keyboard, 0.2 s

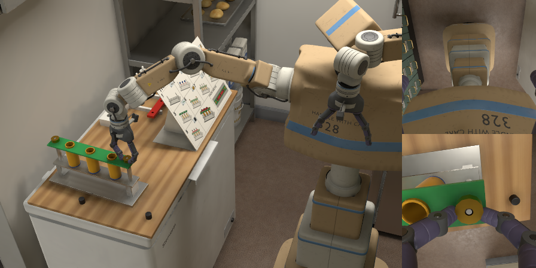R -315 1196 1373, 0 100 -1, 83 0 -56, 19, tips 0 -18 145, 0 17 145. L 340 955 1158, 0 100 0, -93 0 36, 126, tips 0 75 146, 0 -74 147. Base. Camera 1390, -3 63 78, 100 5 0

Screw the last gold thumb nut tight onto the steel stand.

R> r1 e10 x15
